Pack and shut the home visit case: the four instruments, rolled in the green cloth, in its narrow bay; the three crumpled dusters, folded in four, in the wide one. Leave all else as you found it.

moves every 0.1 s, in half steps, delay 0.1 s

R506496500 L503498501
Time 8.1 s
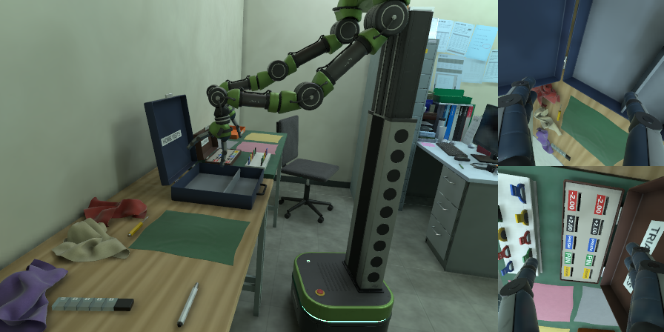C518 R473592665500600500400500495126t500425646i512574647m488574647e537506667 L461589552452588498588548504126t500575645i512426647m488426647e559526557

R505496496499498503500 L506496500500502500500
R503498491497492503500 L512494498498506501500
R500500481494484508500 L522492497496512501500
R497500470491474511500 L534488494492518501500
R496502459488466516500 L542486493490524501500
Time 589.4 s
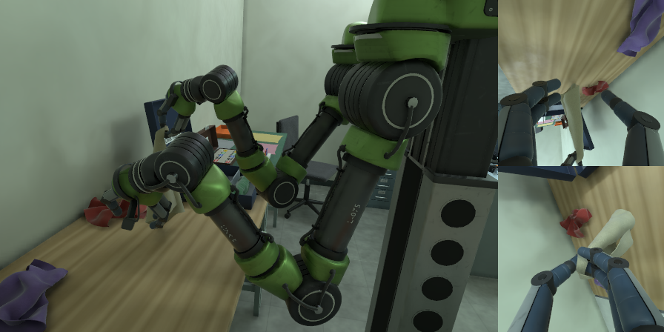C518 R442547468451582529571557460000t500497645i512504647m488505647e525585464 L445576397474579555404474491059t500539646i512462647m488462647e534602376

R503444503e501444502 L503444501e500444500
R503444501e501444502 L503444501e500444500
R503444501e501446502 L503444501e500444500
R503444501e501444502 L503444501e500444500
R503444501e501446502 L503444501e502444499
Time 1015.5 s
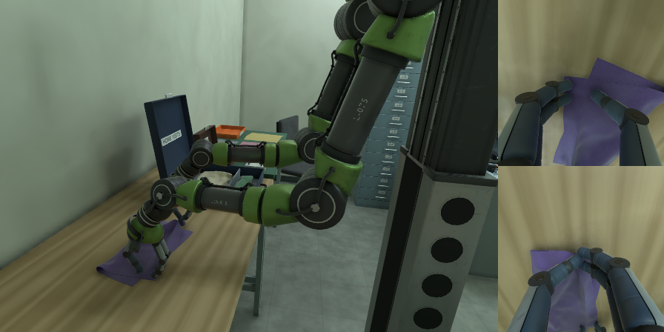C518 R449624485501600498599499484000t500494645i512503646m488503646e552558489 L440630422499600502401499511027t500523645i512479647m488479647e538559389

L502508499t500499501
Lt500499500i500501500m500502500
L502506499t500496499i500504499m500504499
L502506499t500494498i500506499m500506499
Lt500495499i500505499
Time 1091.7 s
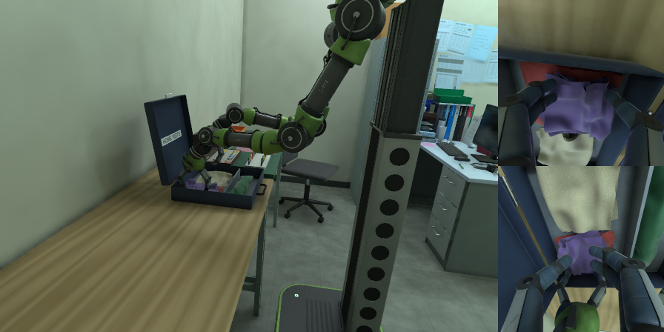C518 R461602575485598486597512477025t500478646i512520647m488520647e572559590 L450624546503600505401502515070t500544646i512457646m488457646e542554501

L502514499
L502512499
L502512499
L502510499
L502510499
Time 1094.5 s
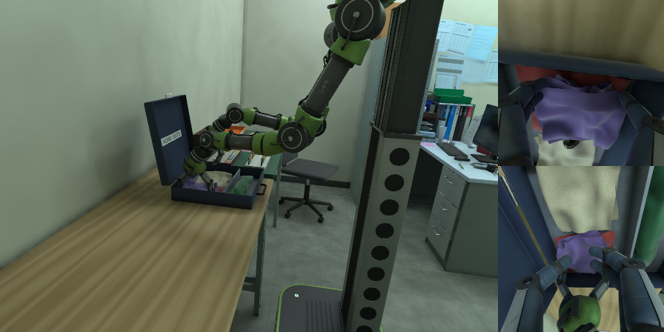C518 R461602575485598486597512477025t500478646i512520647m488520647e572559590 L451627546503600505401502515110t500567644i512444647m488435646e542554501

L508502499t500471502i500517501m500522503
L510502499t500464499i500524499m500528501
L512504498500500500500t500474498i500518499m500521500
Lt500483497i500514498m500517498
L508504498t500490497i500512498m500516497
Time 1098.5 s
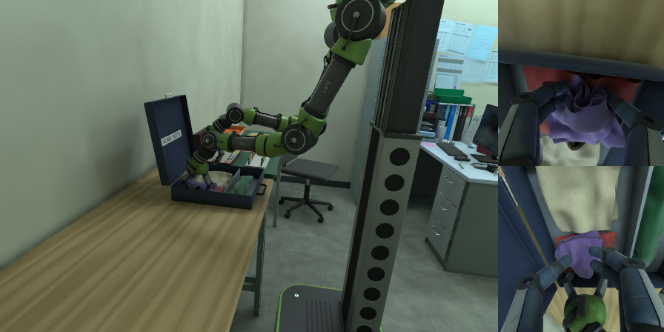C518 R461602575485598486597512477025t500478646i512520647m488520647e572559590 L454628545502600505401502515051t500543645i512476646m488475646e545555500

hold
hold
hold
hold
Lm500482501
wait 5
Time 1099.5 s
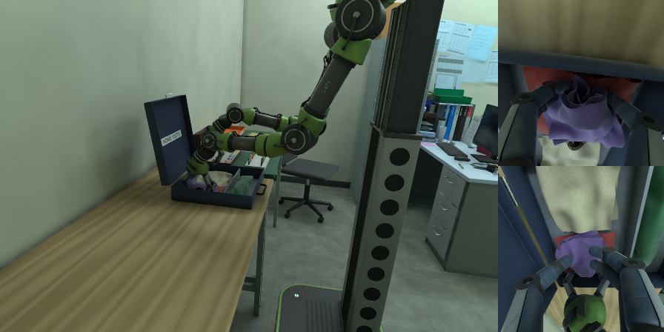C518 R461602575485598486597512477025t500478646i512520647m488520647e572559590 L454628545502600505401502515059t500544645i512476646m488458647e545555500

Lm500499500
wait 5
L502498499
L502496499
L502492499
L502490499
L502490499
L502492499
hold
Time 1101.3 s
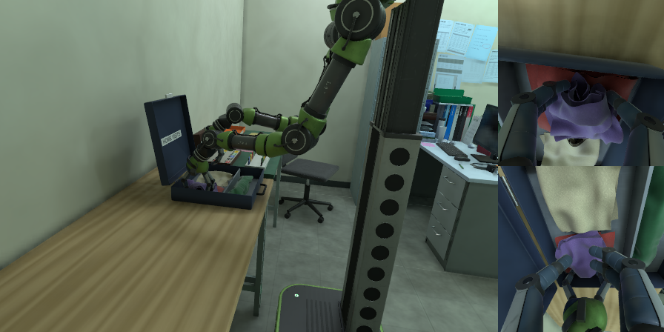C518 R461602575485598486597512477025t500478646i512520647m488520647e572559590 L454626545503600505401502515061t500545646i512476646m488457647e545555500

L501496497t500503500i500477501m500495500
L501494497t500504500i500476501
L501490497501500502500i500479500m500495500
L501488497
L501482497
L501478497503500503500
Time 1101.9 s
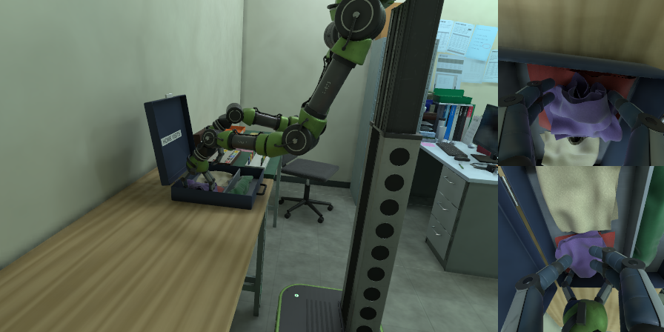C518 R461602575485598486597512477025t500478646i512520647m488520647e572559590 L454625545502600505401501515078t500549646i512453647m488453647e546555499

L501474497
L503472495505500503500
L502468493505500503500
L503466491507500502500
L503464491507498502500
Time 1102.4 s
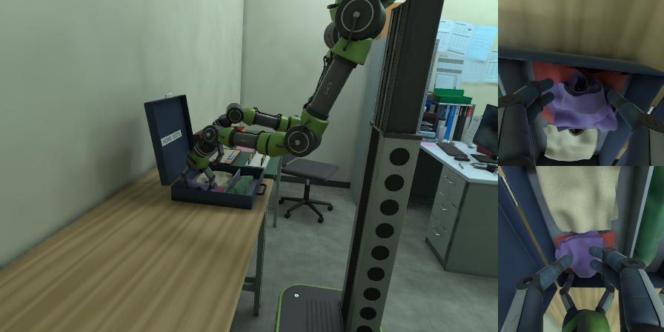C518 R461602575485598486597512477025t500478646i512520647m488520647e572559590 L454619544500600508401499515079t500549646i512452647m488452647e548556497

L503462491507498502500
L504464492507498502500
L504468492507500502500
L503476495
L501482496
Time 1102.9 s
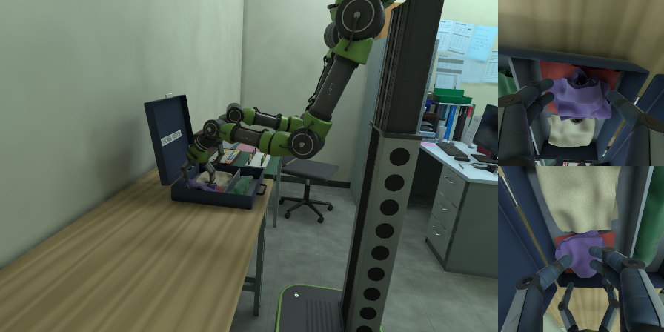C518 R461602575485598486597512477025t500478646i512520647m488520647e572559590 L454612543499599513401497514079t500549646i512452647m488452647e550557495

L501490497503500501500
hold
L502498499
hold
hold
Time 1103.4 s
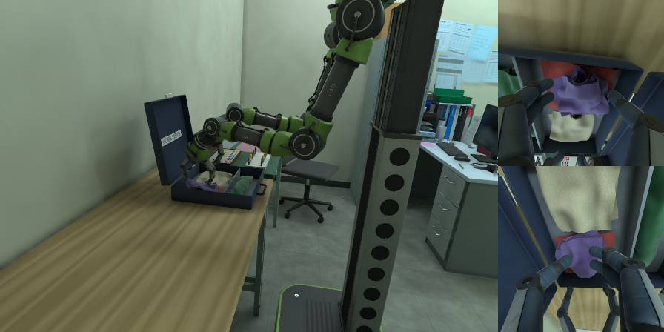C518 R461602575485598486597512477025t500478646i512520647m488520647e572559590 L454611542498599514401496514079t500549646i512452647m488452647e551557495

R504498501 L501500502t500492500i500508500m500508500
R508496504502500499500 L499500503497500499500t500488500i500512500m500511500
R511492507504502501500 L495502506t500488500i500512500m500511500
R516488510 L492502509496500499500t500488500i500512500m500512500
R519486513507504502500 L490504514496500499500t500488500i500512500m500512500
R522484516509504501500 L488504516496500499500t500488500i500512500m500512500
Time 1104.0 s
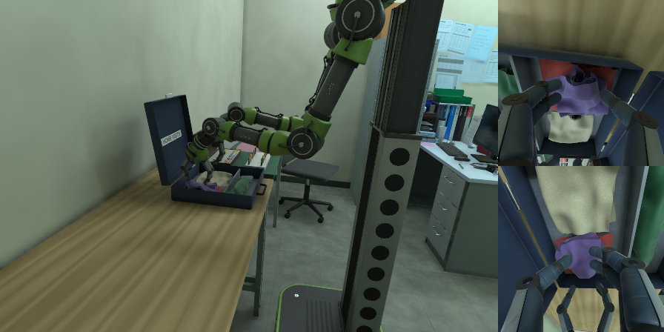C518 R462601576484598488596512477025t500478646i512520647m488520647e573559590 L453611543499599513401497514052t500535646i512466647m488465647e549557496

R525482519509504501500 L488506516493500498500t500498500i500501500m500501500
R527482519509504501500 L486506517t500491497i500507498m500508498
R527482519509504501500 L486506517493502498500t500496500i500504500m500504500
R524480517511504501500 L488508514t500491498i500507499m500507499
R525482519510504499500 L490508514496502499500t500483494i500514496m500514496
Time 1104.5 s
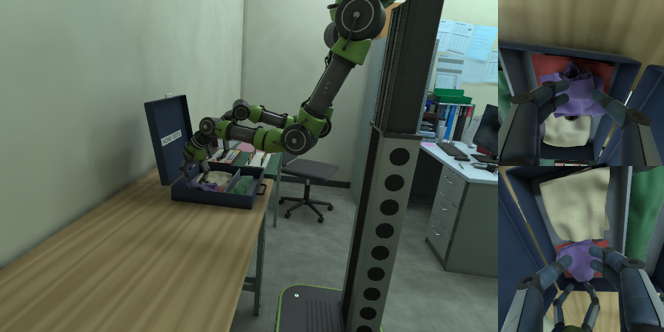C518 R467598580483598494596515475025t500478646i512520647m488520647e578560590 L450613547500600509401499515030t500523645i512476646m488476646e545555499

R524482517508502499500 L492510509496500499500t500498500i500502500m500502500
R525482519508504499500 L494512506t500491497i500508498m500509498
R524482517509504501500 L495512504t500510504i500494502m500495502
R527482519511504501500 L499514503
R526482517511504501500 L501514502i500494502m500494502
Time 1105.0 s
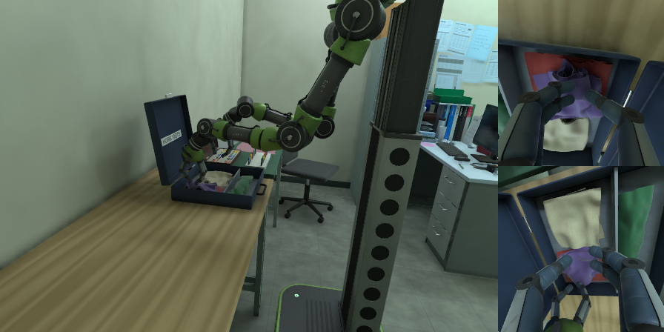C518 R472594585483598501595517473025t500478646i512520647m488520647e582561591 L448616549501600506401500515021t500519644i512481645m488481646e541553502

R526480517511504501500 L503514501498500501500
R524482517509504501500 L501514502
R524482517509504501500 L501514502
R524482517508504499500 L500514500
R524482516508504499500 L500512500
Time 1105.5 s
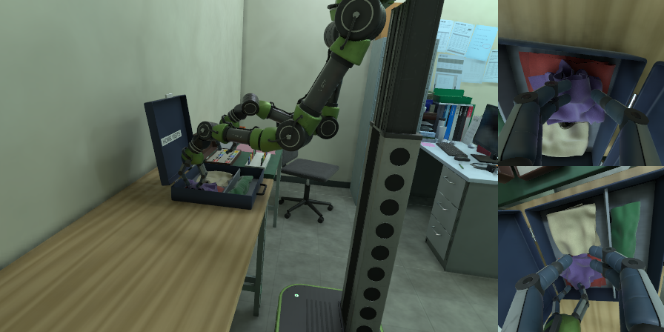C518 R477591589482598508594519472025t500478646i512520647m488520647e586561591 L448619549501600505401500515028t500523645i512478646m488478647e540553502

R521486514508504499500 L500512500
R518488511506502500500
R513492508 L502506499
hold
hold
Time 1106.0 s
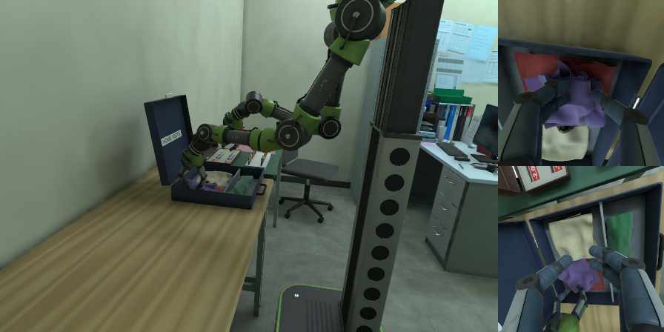C518 R480589591483598512594520471025t500478646i512520647m488520647e588561591 L447621549501600505401500515028t500523645i512478646m488478647e540552502

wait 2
Lt500495500i500505500m500505500
hold
Lm500505500
Lt500495500i500505500m500506500
Lt500495500i500505500m500505500
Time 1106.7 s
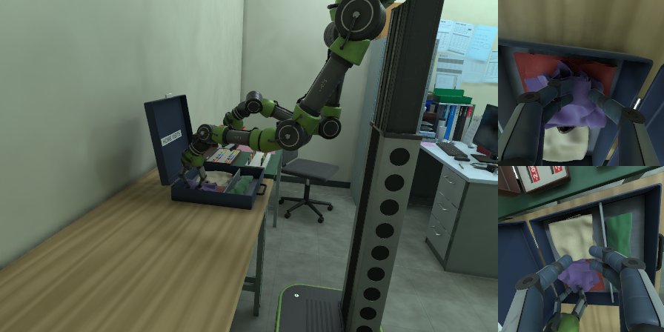C518 R480589591483598512594520471025t500478646i512520647m488520647e589561592 L447621549501600505401500515019t500518645i512482647m488483647e540552502

Lt500495500i500505500m500506500
Lt500495500i500505500m500506500
Lt500495500i500505500m500506500
Lt500495500i500505500m500507499
Lt500494500i500505500m500507499
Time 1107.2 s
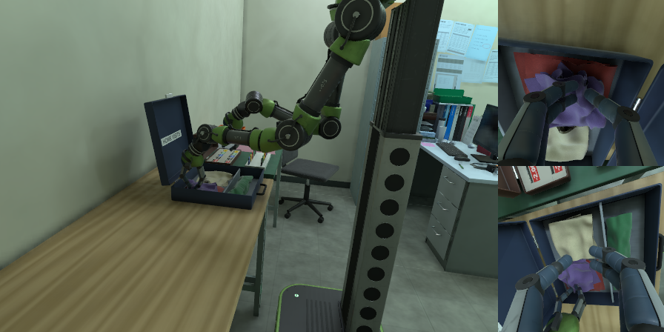C518 R480589591483598512594520471025t500478646i512520647m488520647e589561592 L447621549501600505401500515007t500513646i512489647m488488648e540552502

Lt500493499i500505500m500508499
Lt500498499i500506500m500502499
Li500506499
Li500507499m500499499
Lt500492497i500505497m500506498
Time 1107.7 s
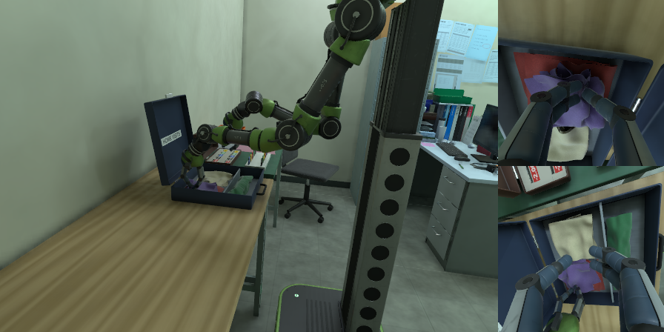C518 R480589591483598512594520471025t500478646i512520647m488520647e589561592 L447621549501600505401500515000t500510646i512494647m488492647e540552502

Lt500480490i500513493m500515493
Lt500471483i500521488m500523489
Lt500470481i500524486m500523488
Lm500522488
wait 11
L502496499
L502492499
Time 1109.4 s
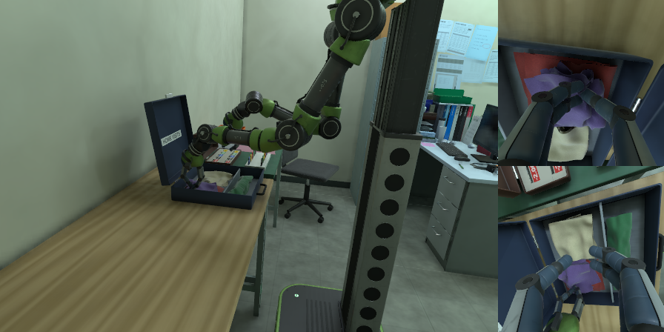C518 R480589591483598512594520471025t500478646i512520647m488520647e589561592 L447621549501600505401500515000t500508645i512496646m488496646e540552502

L503482501
L504476501499500503500
L505468503
R502498499 L507464502
L507458502501500502500
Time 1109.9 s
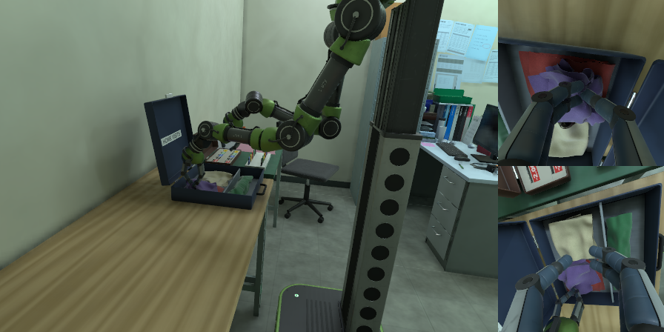C518 R480589591483598512594520471025t500478646i512520647m488520647e589561592 L448617549500600505401499515000t500508645i512496646m488496646e541553502

L506458500501500504500
L508458499
L508458499
L509454501501500504500
L509452503
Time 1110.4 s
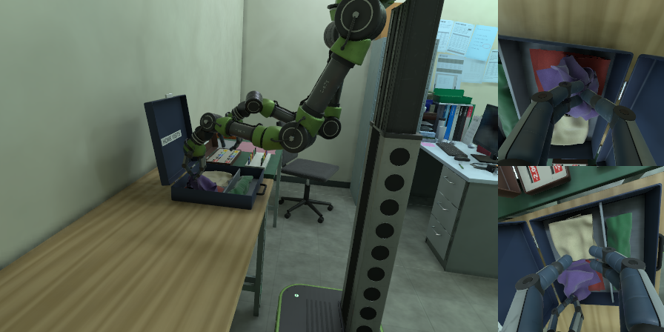C518 R480589591483598512594520471025t500478646i512520647m488520647e588561592 L449609550498600505401497515000t500508645i512496646m488496646e543554501

L511446503500498506500
L514444504500496506500
L518440503501496508500
L518438505501496508500
L518438505502498508500
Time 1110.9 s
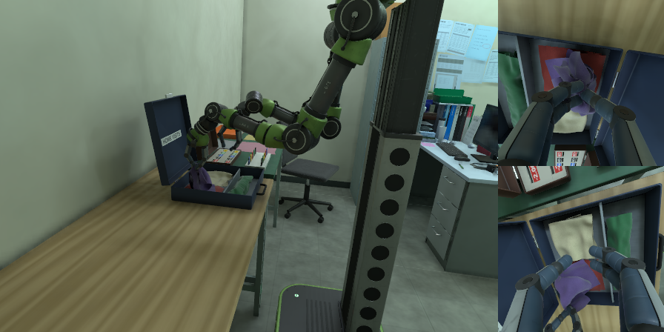C518 R480589591483598512594520471025t500478646i512520647m488520647e588561592 L451598550493600506401492513000t500508645i512496646m488496646e546555501

L518438505502496508500
L517436501501496508500
L519434500501496508500
L520430498501496510500
L523428493502494512500
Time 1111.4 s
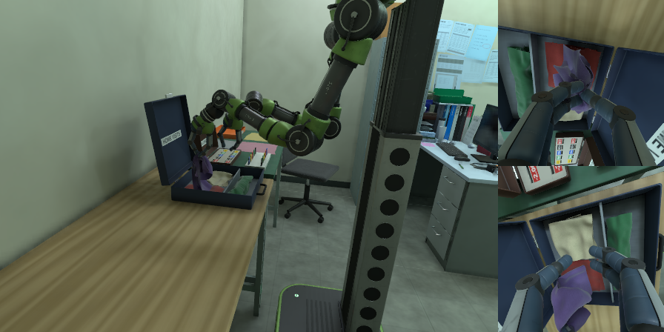C518 R480589591483598512594520471025t500478646i512520647m488520647e588561592 L455584551486599507402486511000t500508645i512496646m488496646e549556500

L524422488500492513500
L527420485500492515500
L527418485500492515500
L526418483500492515500
L526418483500490515500
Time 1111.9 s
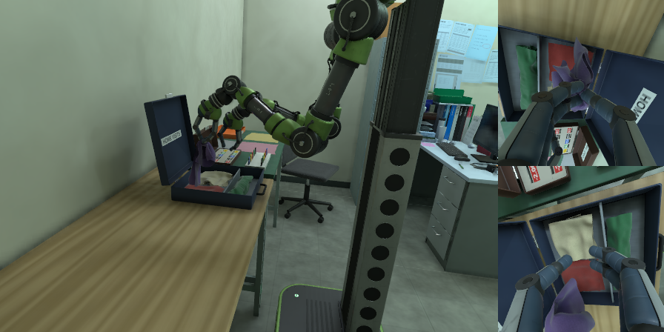C518 R480589591483598512594520471025t500478646i512520647m488520647e588561592 L459570549477597506403477506000t500508645i512496646m488496646e552557499

L526420483500490515500
L525426486500492513500
L523434486499494511500
L517448488499494509500
L512462492500496506500
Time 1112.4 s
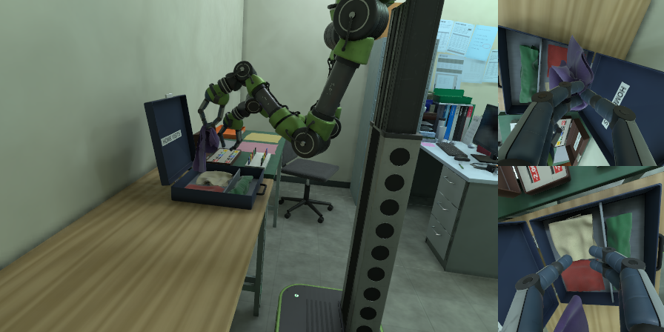C518 R480589591483598512594520471025t500478646i512520647m488520647e588561592 L463555546468595505405468500000t500508645i512496646m488496646e554558500

hold
hold
hold
hold
hold
